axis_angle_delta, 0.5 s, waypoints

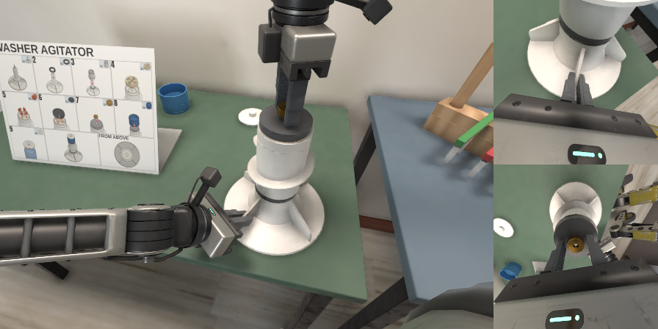R 388 -205 266, 0 0 -100, -98 20 0, 40. L 365 -123 38, 21 -74 -64, -96 -27 0, 6. Base. Head -22 46. Camera 115 -30 471, 65 -26 -72, -37 -93 0

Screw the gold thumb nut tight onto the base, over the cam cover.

right position: 0.0 0.0 0.0; rotation: 0.00 0.00 1.00 63.5
left position: 0.0 0.0 0.0; rotation: 0.44 0.03 -0.90 0.5; gripper: 0.7
base: -0.1 0.0 0.0
